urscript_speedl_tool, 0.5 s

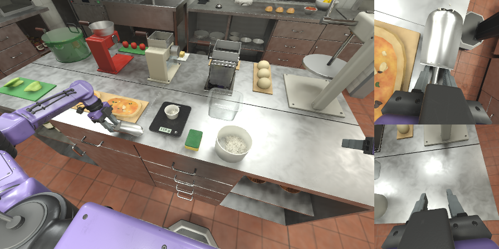R 556 426 254, 12 79 60, 98 0 -20, 50. L -366 593 459, 30 94 -14, -22 -8 -97, 36. Camera 613, 0 78 62, 100 0 0

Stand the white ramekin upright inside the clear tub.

speedl(in_tool([0.000, 0.000, 0.000, 0.00, 0.00, 0.00]), a=5) # right
rq_move(121) # right
speedl(in_tool([0.036, 0.008, -0.094, 0.02, -0.01, -0.05]), a=5) # left
rq_move(158) # left
